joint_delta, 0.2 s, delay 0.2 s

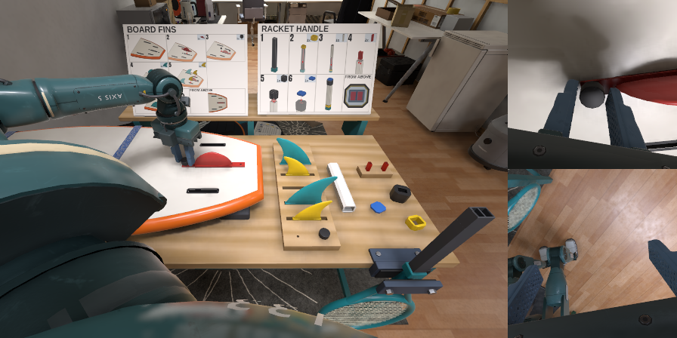R joints -21 125 28 90 122 -93 15, 424 -416 327, 0 0 -100, 0 -100 0, 110. L joints 67 95 -76 106 -91 81 -150, 341 503 94, 1 1 -100, 32 -95 0, 30. Torso joints 366. Base. Head 39 43. Camera 94 52 499, 57 46 -68, 63 -78 0

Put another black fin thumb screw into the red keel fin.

R499500500499500500500500 L518485536536506555623508 B500500500
